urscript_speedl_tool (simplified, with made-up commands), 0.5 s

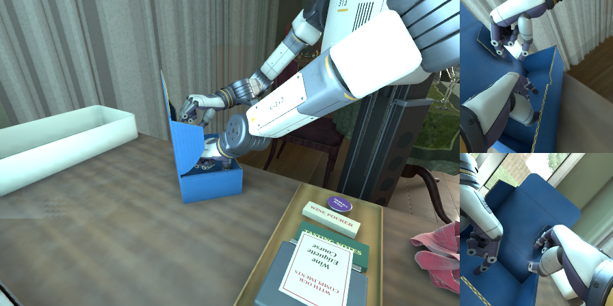R -119 257 617, -55 76 -35, -59 -65 -49, 19, tips 15 22 125, 16 69 125, 6 44 74, -10 40 66, -21 39 60. L -37 347 549, -5 97 23, 74 19 -65, 24, tips 15 -20 123, 15 -74 125, 6 -43 74, -10 -40 66, -21 -39 60. Camera 1099, 1 47 88, 100 -2 0

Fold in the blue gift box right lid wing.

right: speedl(in_tool([-0.006, 0.024, 0.020, -0.02, -0.09, -0.04]), a=5)
right: rq_move(197)
right: set_thumb([0.000, 0.000, 0.000])
right: set_index([-0.002, 0.005, -0.001])
right: set_middle([0.000, 0.000, 0.000])
right: set_ring([0.000, 0.000, 0.000])
right: set_little([0.000, 0.000, 0.000])
left: speedl(in_tool([0.000, 0.000, 0.000, 0.00, 0.00, 0.00]), a=5)
left: rq_move(177)
left: set_thumb([0.000, 0.000, 0.000])
left: set_index([0.000, 0.000, 0.000])
left: set_middle([0.000, 0.000, 0.000])
left: set_ring([0.000, 0.000, 0.000])
left: set_little([0.000, 0.000, 0.000])
